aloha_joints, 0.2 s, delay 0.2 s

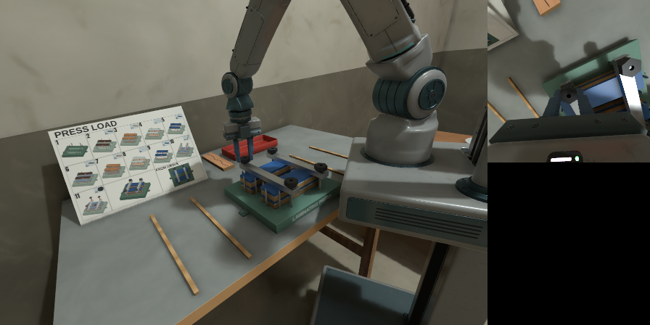R joints -42 31 -36 122 30 36 33, 469 93 119, 0 0 -100, -73 -68 0, 30. Torso joints 584. Base. Camera 139 666 404, 46 -78 -42, -88 -46 -10
[-0.740, 0.537, -0.621, 2.127, 0.531, 0.629, 0.569, 0.28, 0.584, 0.000, 0.000, 0.000]

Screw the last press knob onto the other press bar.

[-0.914, 0.635, -0.846, 2.123, 0.740, 0.715, 1.306, 0.15, 0.585, 0.000, 0.000, 0.001]
